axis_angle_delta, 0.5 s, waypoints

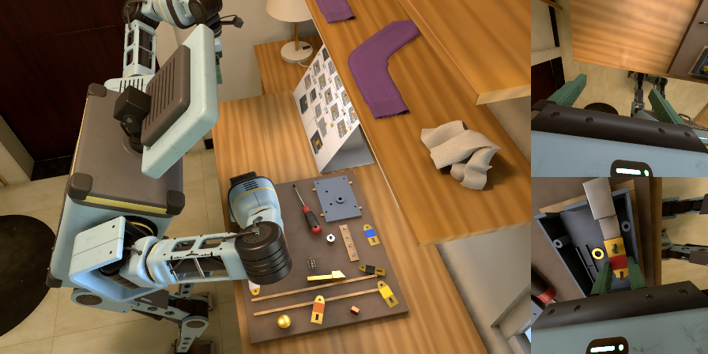R 356 -63 48, 0 0 -100, -100 -5 0, 27. L 317 364 324, 0 0 -100, 0 -100 0, 110. Base. Camera 383 -764 1152, 2 63 -78, 99 -13 -7

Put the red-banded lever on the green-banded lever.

right position: 0.0 0.0 1.3; rotation: 0.04 -0.09 1.00 0.5; gripper: 4.2
left position: 0.0 0.0 0.0
